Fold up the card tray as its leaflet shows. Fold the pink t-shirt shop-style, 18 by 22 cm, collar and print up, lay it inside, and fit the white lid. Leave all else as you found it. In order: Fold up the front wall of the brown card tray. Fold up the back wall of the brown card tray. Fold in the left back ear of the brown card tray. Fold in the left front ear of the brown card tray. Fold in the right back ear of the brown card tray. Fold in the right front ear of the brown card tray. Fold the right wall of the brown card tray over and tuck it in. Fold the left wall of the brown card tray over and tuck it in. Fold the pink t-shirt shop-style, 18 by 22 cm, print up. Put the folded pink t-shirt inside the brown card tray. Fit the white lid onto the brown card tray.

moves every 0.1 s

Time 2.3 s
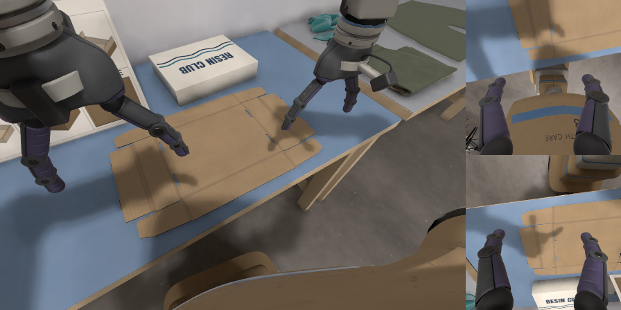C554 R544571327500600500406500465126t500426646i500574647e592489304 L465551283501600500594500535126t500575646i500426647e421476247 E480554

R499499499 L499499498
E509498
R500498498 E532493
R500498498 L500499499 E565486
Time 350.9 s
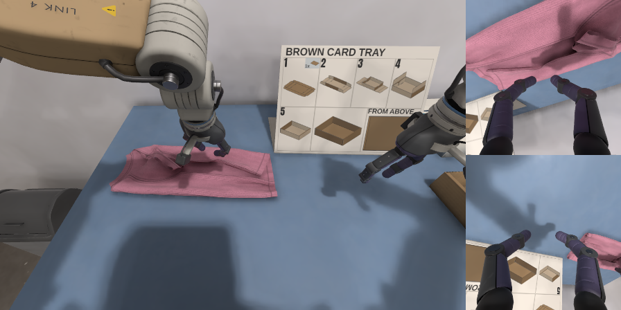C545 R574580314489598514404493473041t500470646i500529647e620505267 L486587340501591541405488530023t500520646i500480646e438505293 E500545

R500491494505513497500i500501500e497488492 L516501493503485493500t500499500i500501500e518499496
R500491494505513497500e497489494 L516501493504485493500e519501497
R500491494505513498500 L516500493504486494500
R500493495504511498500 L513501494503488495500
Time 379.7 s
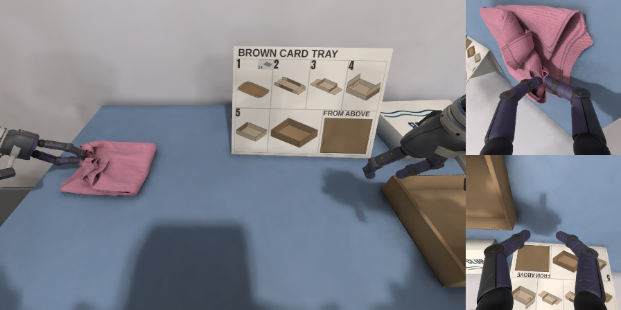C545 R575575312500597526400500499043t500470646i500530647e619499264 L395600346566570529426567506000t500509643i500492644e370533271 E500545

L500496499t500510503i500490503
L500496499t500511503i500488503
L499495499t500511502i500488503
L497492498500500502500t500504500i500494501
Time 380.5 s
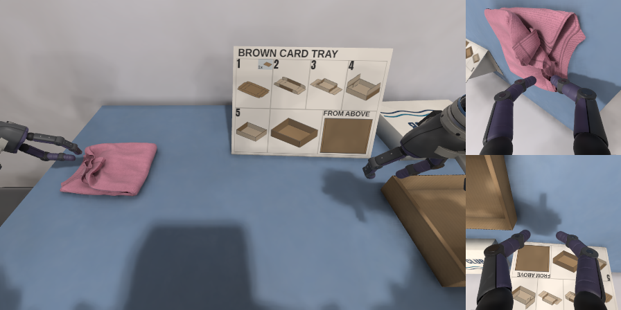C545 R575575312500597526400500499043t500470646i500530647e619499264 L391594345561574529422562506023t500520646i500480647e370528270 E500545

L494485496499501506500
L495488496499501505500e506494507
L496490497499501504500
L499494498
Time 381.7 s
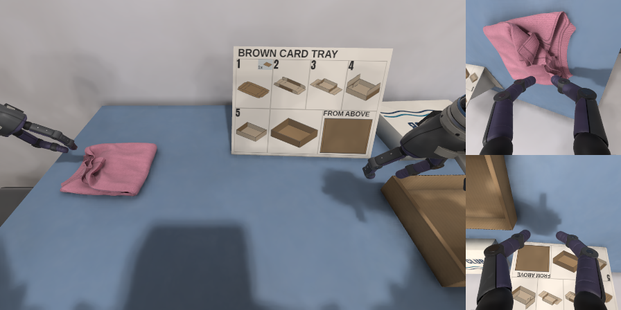C545 R575575312500597526400500499043t500470646i500530647e619499264 L393588345547585522412543522025t500521646i500479647e375520274 E500545

L512494500502511511500
L513494500502512511500i500499500
L514495501503512511500
L513495501503511511500t500501500
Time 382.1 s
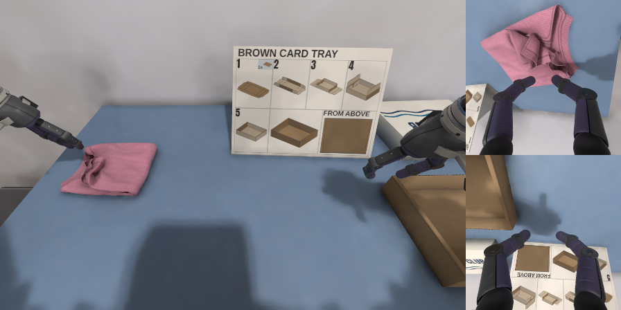C545 R575575312500597526400500499043t500470646i500530647e619499264 L398586345536592518412527539027t500522646i500479647e379516276 E500545

L514496500502511511500
L516498500501512511500
L518501501500512511500
L520504501499511511500i500499500
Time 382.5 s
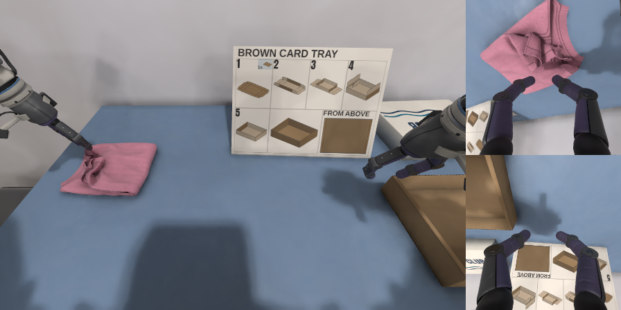C545 R575575312500597526400500499043t500470646i500530647e619499264 L404586346523596515417512554028t500523647i500478647e385512280 E500545

L521505501498512511500
L521505501498512511500
L520505501498512511500
L520505500499512511500t500501500
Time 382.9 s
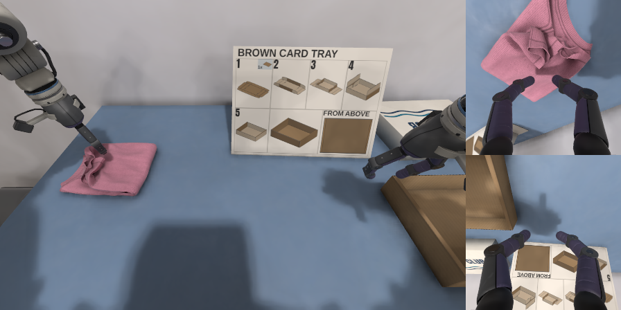C545 R575575312500597526400500499043t500470646i500530647e619499264 L413589347509599509427500569029t500523647i500477647e396509287 E500545

L517503500499509508500
L512502500499506506500
L505501499
L501500498500501501500
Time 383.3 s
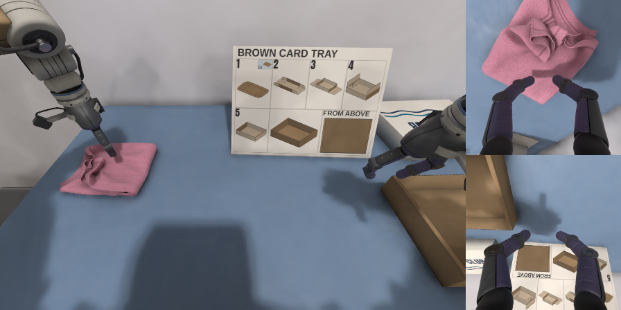C545 R575575312499597526400500499043t500470646i500530647e619499264 L418591347500600507435495575029t500524647i500477647e403508290 E500545

hold
hold
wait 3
L499499499
hold
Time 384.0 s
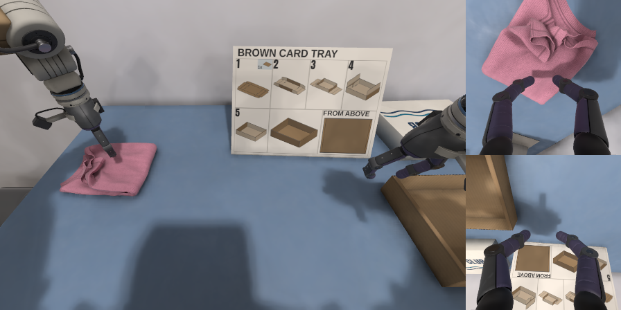C545 R575575312499597526400500499043t500470646i500530647e619499264 L417591347500600507435495576029t500524647i500477647e403508290 E500545

hold
hold
L500500496t500499500i500501500
L500502494t500498499
L501504492t500494498i500508497
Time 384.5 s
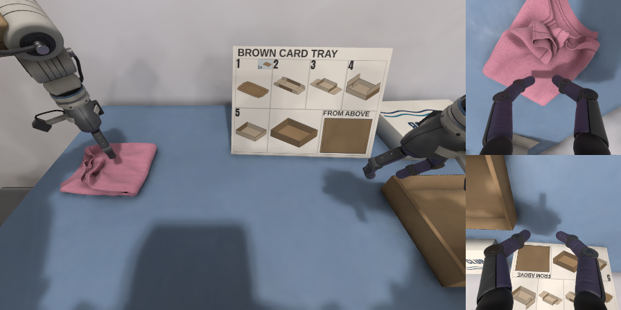C545 R575575312499597526400500499043t500470646i500530647e619499264 L417592346500600507435495576027t500522646i500478647e402509289 E500545

L502505491499500500500t500494500i500505500
L502505490t500492498i500513496
L501506490t500498501i500502501
L500506490499500500500t500496499i500506498
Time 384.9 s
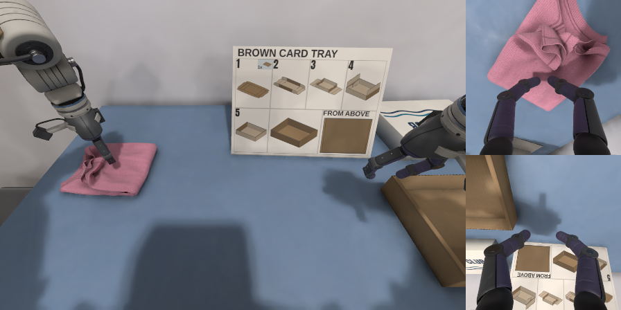C545 R575575312499597526400500499043t500470646i500530647e619499264 L418595342500600506435495576012t500515645i500487645e399509289 E500545

L500505490t500490496i500513495
L497505492499500500500t500499500i500501500
L494505493t500497499i500505499
L492505493499500500500t500505503i500492504
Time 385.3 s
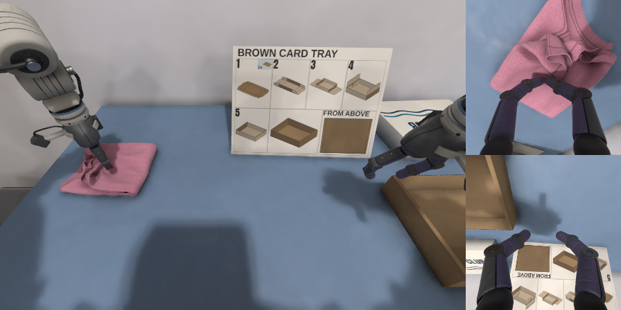C545 R575575312499597526400500499043t500470646i500530647e619499264 L416598339500600504435496576001t500511644i500493644e396511288 E500545

L491504492
L491501492499500500500
L491499492
L491499492
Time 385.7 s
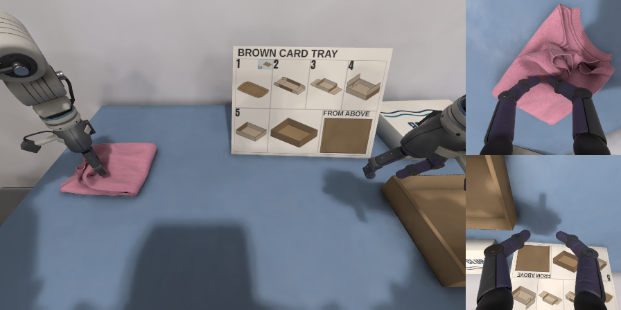C545 R575575312499597526400500499043t500470646i500530647e619499264 L413599336500600503435497576011t500514646i500487646e393511286 E500545

L491498492499500500500
L490497492
L490496492498500500500
L491496492
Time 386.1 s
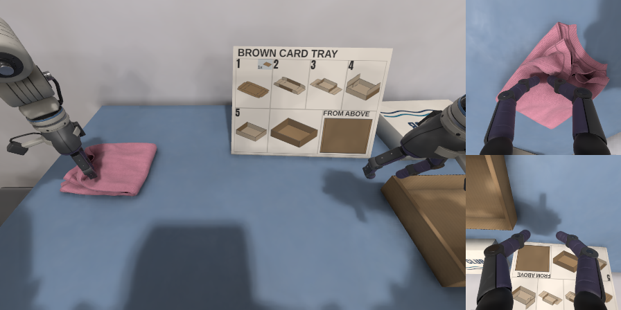C545 R575575312499597526400500499043t500470646i500530647e619499264 L408598333500600501435499576011t500514646i500486647e390511284 E500545

L491496492499500500500
L491498493499500500500
L490500493
L490501493
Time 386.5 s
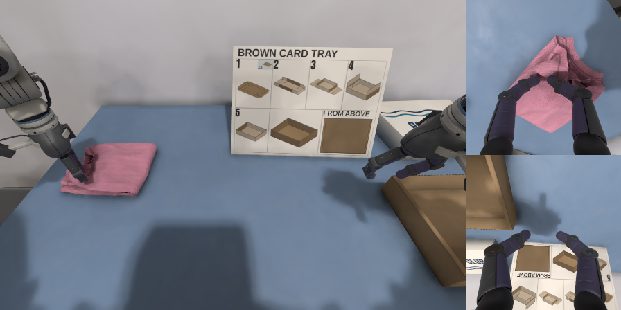C545 R575575312499597526400500499043t500470646i500530647e619499264 L404598330500600500435500576011t500514646i500486647e387511282 E500545

L491501493
L490501493
L490501493
L490501495
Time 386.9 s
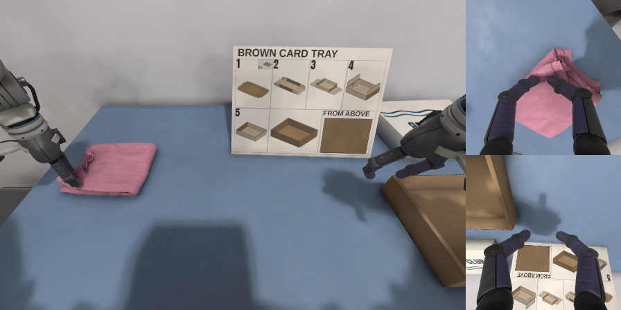C545 R575575312499597526400500499043t500470646i500530647e619499264 L400599328500600500435500576011t500514646i500486647e383512279 E500545

L490502496
L489502498
L490501499
L492500499
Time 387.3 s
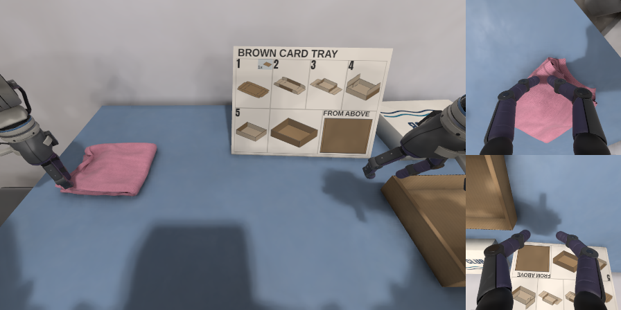C545 R575575312499597526400500499043t500470646i500530647e619499264 L395600328500600500435500576011t500514646i500486647e381513278 E500545

L494500499
hold
L499499499
hold
hold
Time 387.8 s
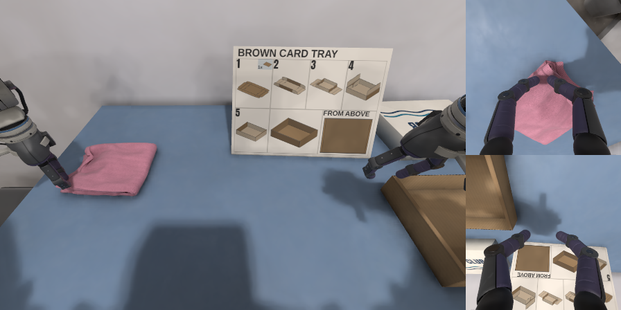C545 R575575312499597526400500499043t500470646i500530647e619499264 L394600328500600500435500576011t500514646i500486647e381513277 E500545

L501492499501499500500
L503485500502498500500t500501500i500499500
L508481502503495500500
L513481504503492500500t500502500i500498500
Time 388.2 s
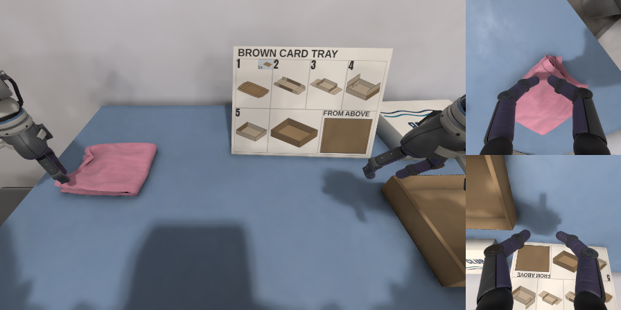C545 R575575312500597526400500499043t500470646i500530647e619499264 L396595329500600504431497572013t500515646i500486647e381511276 E500545

L521486507504489499500
L527492509504486498500t500502500i500498500
L529496510504485498500
L530497510505485498500t500502500i500498500
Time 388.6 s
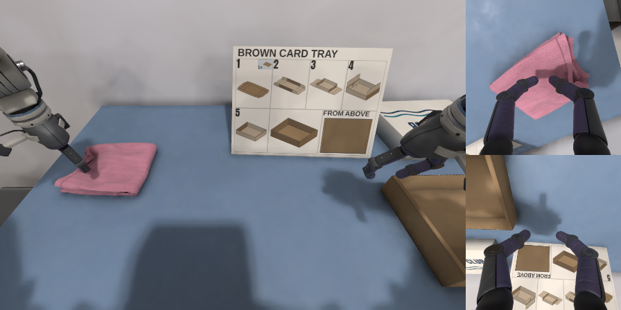C545 R575575312500597526400500499043t500470646i500530647e619499264 L408592333501600510417495556017t500517646i500484647e384510278 E500545

L531498510505484498500t500501500
L532498510505484498500t500502500i500498500
L531497510505485498500t500501500
L531497510505485498500t500502500i500498500
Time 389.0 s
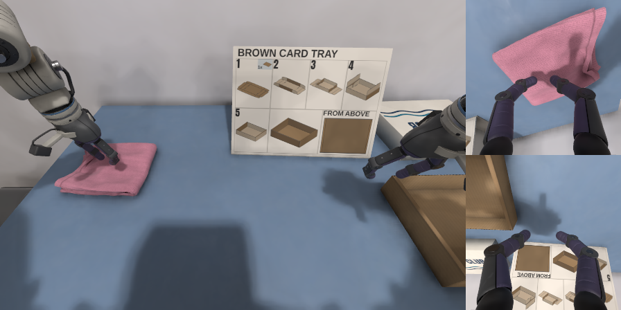C545 R575575312500597526400500499043t500470646i500530647e619499264 L421591338500599517406494534021t500519646i500482647e390510283 E500545

L531498510505484498500t500501500e521498513
L529501509505484498500t500501500i500498500
L528505508504486499500
L526509506503488499500
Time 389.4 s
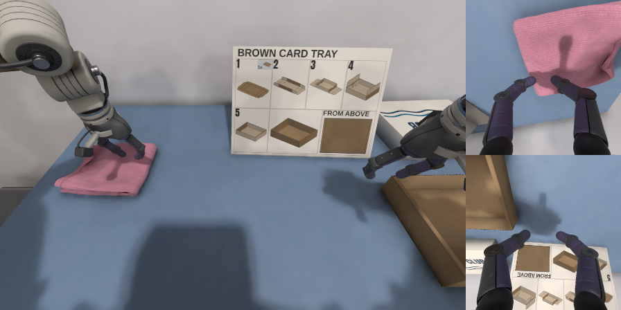C545 R575575312500597526400500499043t500470646i500530647e619499264 L434593343497597522401494513024t500520646i500480647e399510289 E500545

L521511504503490500500
L514510502502493501500
L506505500501497500500
hold
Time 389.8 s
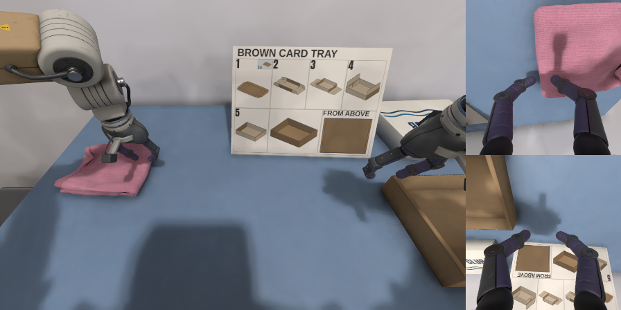C545 R575575312499597526400500499043t500470646i500530647e619499264 L439597344494597524400493504024t500520646i500480647e405513293 E500545

L499499498
hold
hold
L499502499
L499505499
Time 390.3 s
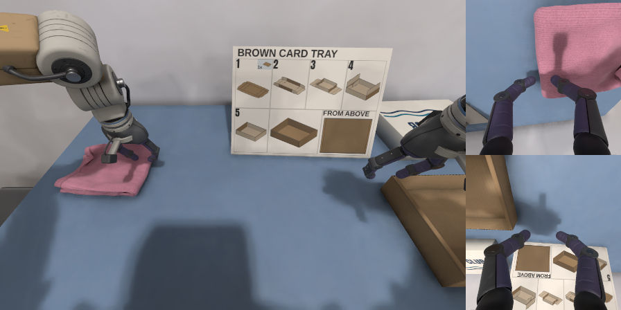C545 R575575312499597526400500499043t500470646i500530647e619499264 L439597344494597524400493504024t500520646i500480647e405513293 E500545

L499507499500499500500
L500509499
L500511499501499500500
L499511498
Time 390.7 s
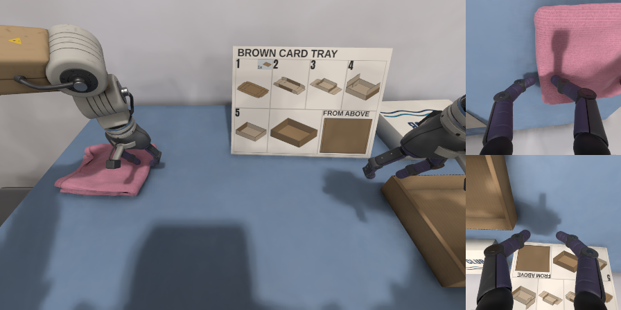C545 R575575312499597526400500499043t500470646i500530647e619499264 L439602344494597524400493503024t500520646i500480647e405516294 E500545

L499508499
L500506499
hold
hold
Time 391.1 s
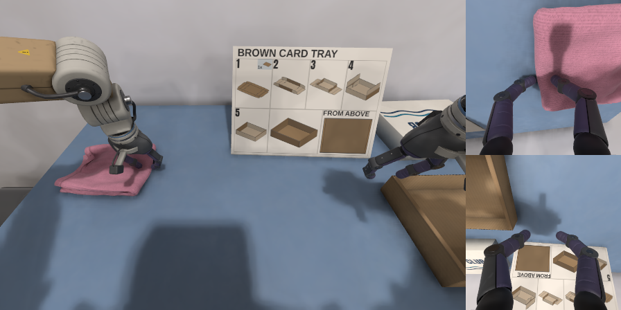C545 R575575312499597526400500499043t500470646i500530647e619499264 L439605344494597525400493502024t500520646i500480647e405518295 E500545

hold
L499500499
L499502499
L499503499t500501500
L500502499
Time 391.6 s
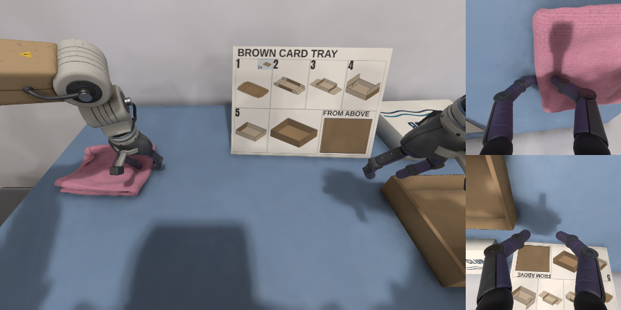C545 R575575312499597526400500499043t500470646i500530647e619499264 L438606344494597525400493502024t500521646i500480647e405518295 E500545

L500501499
L499501499
L499501499
hold
hold
L499501499
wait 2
Lt500499500i500501500
L499502499500500500500t500498499i500504499
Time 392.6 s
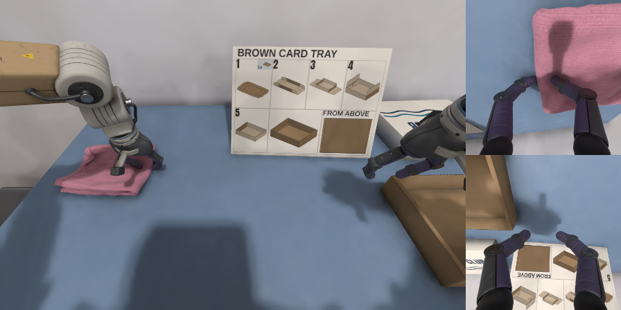C545 R575575312499597526400500499043t500470646i500530647e619499264 L438606344494597525400493502024t500521646i500480647e405519295 E500545

L498502499500500501500t500494498i500509497
L498501499t500490497i500515495
Lt500485495i500521491
L498500499500500501500t500482493i500524488
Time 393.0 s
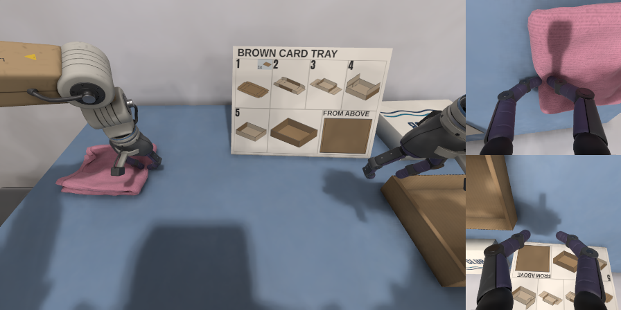C545 R575575312499597526400500499043t500470646i500530647e619499264 L438607344493597525400492502002t500512643i500493642e405519295 E500545

Lt500488495i500516492
L498500499500500501500t500490496i500514494
L498501499t500492497i500511496
L498501499500500501500t500489496i500514494
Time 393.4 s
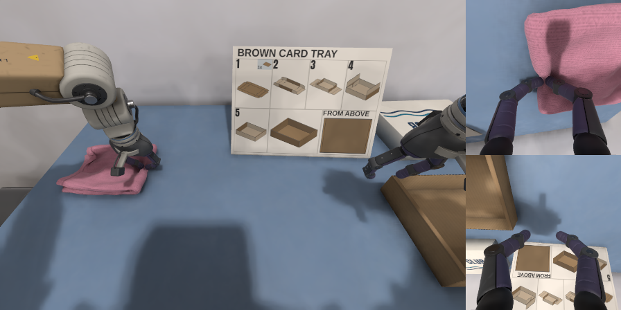C545 R575575312499597526400500499043t500470646i500530647e619499264 L437607344491596525401490502001t500511643i500493642e406519295 E500545

L497501499
L497501499500500501500t500486493i500520490
L497501499500500501500t500486493
L497501499500500501500t500481490i500526485
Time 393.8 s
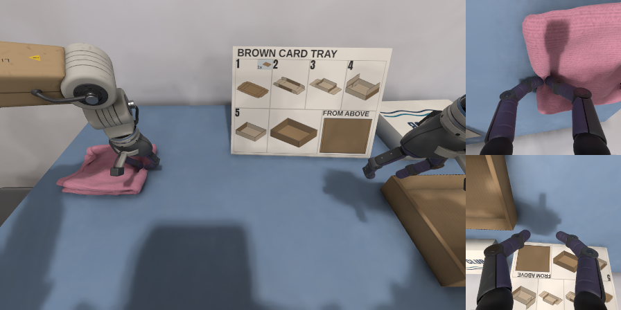C545 R575575312499597526400500499043t500470646i500530647e619499264 L437607344490596525401489502000t500510644i500493643e406519296 E500545

L497501499500500501500i500527484
L498501498500500501500t500476486i500533478
L498501498500500501500t500474485i500534477
L497501499500500502500t500474484i500534476
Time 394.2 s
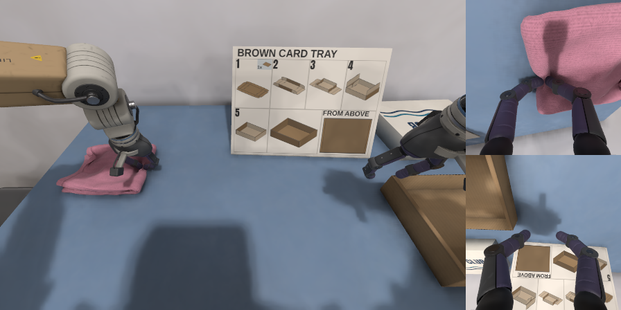C545 R575575312499597526400500499043t500470646i500530647e619499264 L436607344488596525401487502000t500510644i500494643e406519296 E500545

hold
L497502499
hold
L498501498
hold
